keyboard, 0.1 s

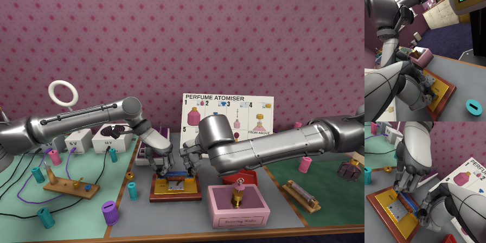R 34 412 450, 1 100 -1, -34 1 94, 16, tips 16 34 134, 26 67 135, 6 66 135, -11 45 63. L -80 412 447, -2 100 0, -94 -2 34, 16, tips 16 -33 134, 26 -66 135, 6 -64 134, -11 -44 63. Base. Camera 1300, 0 45 90, 100 0 0

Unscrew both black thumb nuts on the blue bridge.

R> q11 x15 L> q11 x15
